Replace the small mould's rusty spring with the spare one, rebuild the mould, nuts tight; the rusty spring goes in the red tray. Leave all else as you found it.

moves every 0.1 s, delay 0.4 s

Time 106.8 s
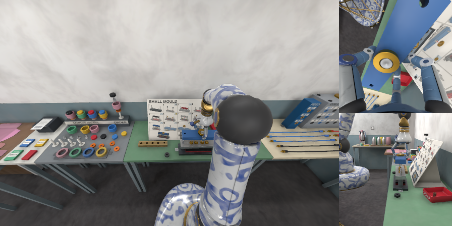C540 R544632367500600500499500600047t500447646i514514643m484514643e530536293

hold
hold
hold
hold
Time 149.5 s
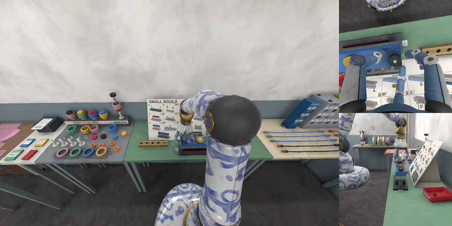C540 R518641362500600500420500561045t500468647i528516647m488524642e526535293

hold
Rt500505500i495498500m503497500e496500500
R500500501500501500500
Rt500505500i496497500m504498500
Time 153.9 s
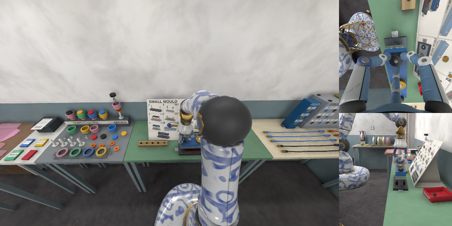C540 R518642362500600500563500578025t500480646i518510646m483512646e521536292

Ri466496482m519475484
Ri465497482m519474484
Rt500516492i473495486m518482488
R501498500500497500500t500506498i491499497m506494497
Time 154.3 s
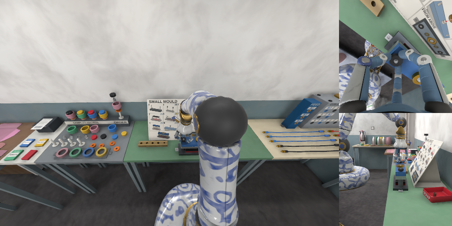C540 R518642362500600500598500521025t500481646i521504646m486517645e520536292

R500498500500494500500t500499500i501500500m500501500
R500499500500492500500t500499500m499501500
R500499500500489500500t500499500i501501500m499501500
R500499500500482500500t500499499i501501499m498501499
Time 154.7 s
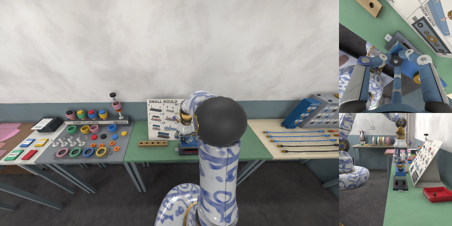C540 R518642362500600500598500519025t500481646i521504646m485516646e520536292

R501500500500477500500t500495500i504504500m495501500
R501500500500484500500t500490500i505507500m491500500
R500500500i504508501m492498501
Rt500496500i501506500
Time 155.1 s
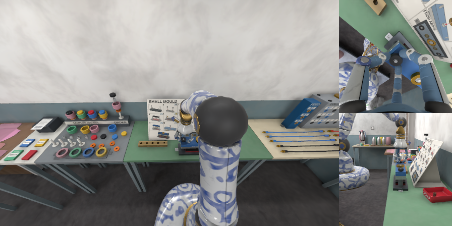C540 R518641362500600500595500531030t500478646i523505647m484518646e520536292

R500500500500500500500m497498500
Ri500502500m498499500
Rt500502500i497500500m502497500
Rt500504500i496498500m504497500
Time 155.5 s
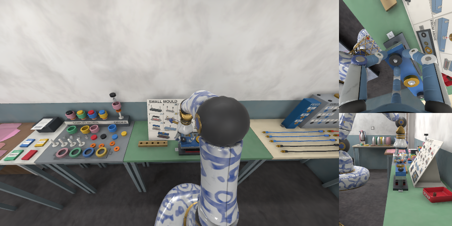C540 R518641362500600500586500551043t500470646i527512646m477517646e520536292

R500500500500501500500t500504500i496498500
Rt500504500i496498500m504498500
R500500500500501500500t500504500i496498500m504498500
R500499500500501500500t500504500i496498500m504498500
R500499500500501500500t500504500i496498500m504497500
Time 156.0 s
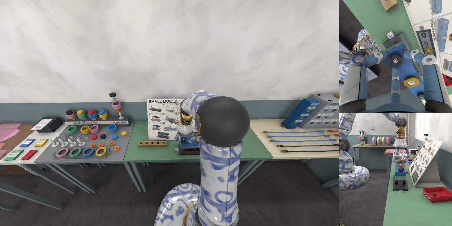C540 R518641362500600500586500551041t500471646i525514646m476514646e520536292

R500500500500501500500t500504500i496497500m500499500
R500500500500501500500t500502501i500500499
R500500500500501500500t500508496i489494494m512493494
R500500500500501500500t500514493i480489489m522488488
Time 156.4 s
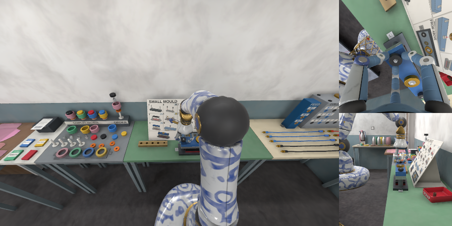C540 R518641362500600500587500550031t500476646i520512647m480512647e520536292

R500500500500501500500t500515492i479488488m523487487
R500499500500501500500m522488488
R500499500500501500500i480489489
R500499500500502500500
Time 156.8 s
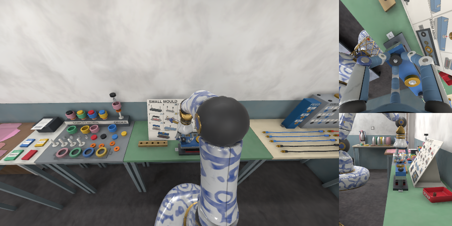C540 R518641362500600500587500549028t500479647i519511646m480511647e520536292

R500499500500509500500
R500499500500517500500
R500499500500518500500
R500499500500515500500t500515493i477490488m520486488
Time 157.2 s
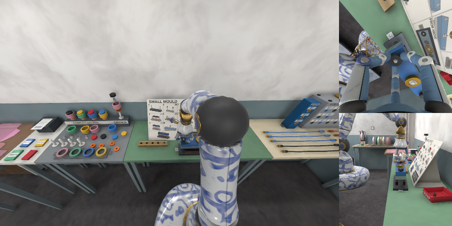C540 R518641362500600500588500547026t500479646i518510646m481510646e520536292

R500499500500514500500t500518491i473490485m522483485
R499499501500514500500t500520490i470490483m523481484
R499499501501514500500t500521489i468491482m523479483
R500499501501512500500i467492481m522478482
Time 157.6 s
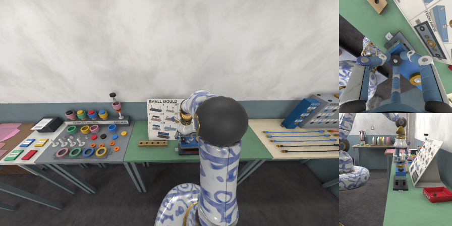C540 R518641362500600500596500529026t500480646i520508646m484512646e520536292

R500499501500511500500m521477482
R500499501500511500500i466494481m521476482
R500499501500509500500
R500499501500508500500i466495481m520475482
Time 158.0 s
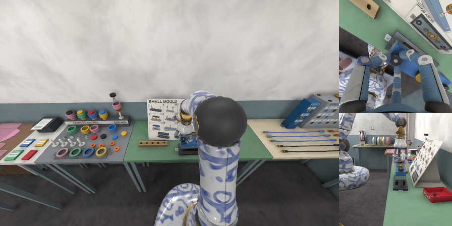C540 R518641362500600500600500510025t500480645i521506646m486514646e519536292

hold
Ri465496481m519473482
hold
hold
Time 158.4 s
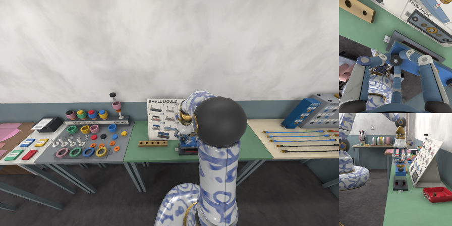C540 R518642362500600500600500496025t500480645i521506646m486514646e519536292

Rt500511495i481497492m512486492
R500498501t500501500i500499500m501500500
Rt500499500i501500500m499500500
Rt500499500i501501500m499500500
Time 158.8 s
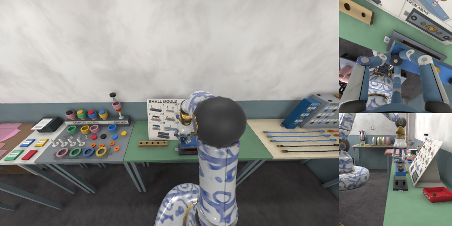C540 R518642362500600500600500492025t500480645i520506646m486514646e519536292

Rt500498499i501502499m499499499
Rt500498499m498500499
Rt500491500i506506500m490502499
Rt500489501i508508501m485503500
Ri506508501m489501501
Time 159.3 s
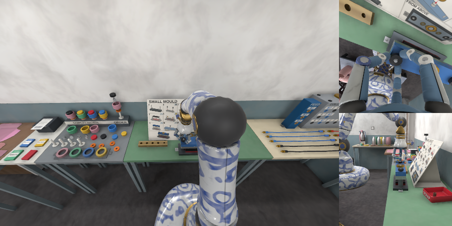C540 R518641362500600500600500491030t500478646i522507646m484517647e519536292

hold
R500500499
hold
Rt500499500
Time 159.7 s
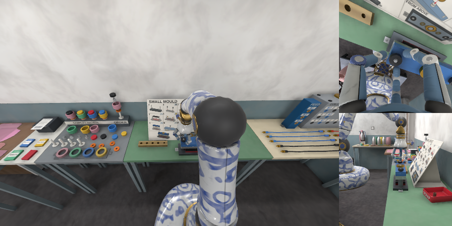C540 R518641362500600500600500491048t500468646i528513646m473518646e519536292

Ri500501500
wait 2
R501496500
R501490500
R500482500
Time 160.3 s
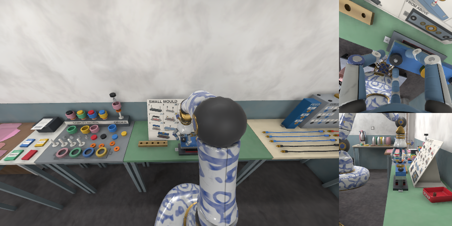C540 R518641362500600500600500491053t500465646i530517646m470518647e519536292

R500474500
R500465501
R500460500
R500461500
R500466500
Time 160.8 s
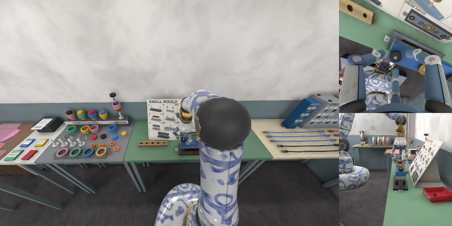C540 R518637362500600500600500491053t500465646i530517646m470518647e520535290

R500476500
R500485500
hold
hold
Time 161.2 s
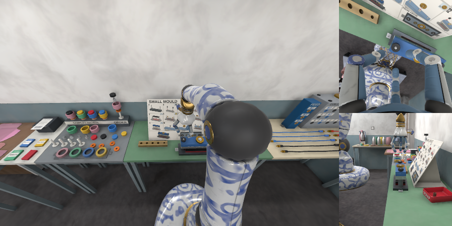C540 R518621362500600501600500491053t500465646i530517646m470518647e523533284

hold
hold
hold
hold
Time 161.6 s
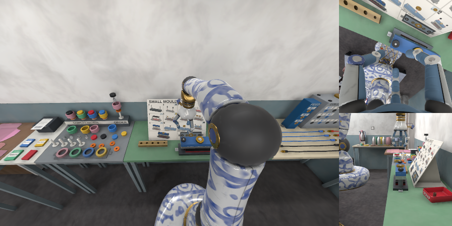C540 R518613362500600500600500491053t500465646i530517646m470518647e524533282

hold
hold
hold
hold
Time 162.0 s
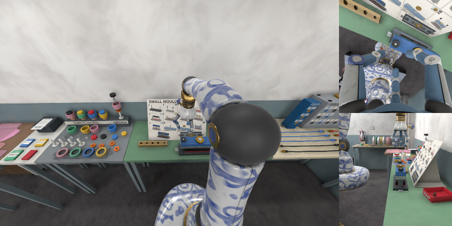C540 R518614362500600500600500491053t500465646i530517646m470518647e524533282

hold
hold
hold
hold
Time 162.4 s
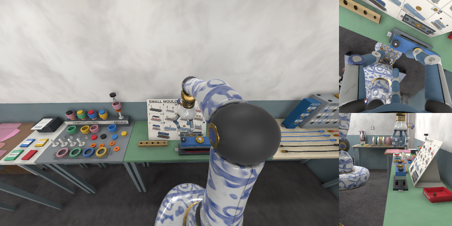C540 R518614362500600500600500491053t500465646i530517646m470518647e524533282

done
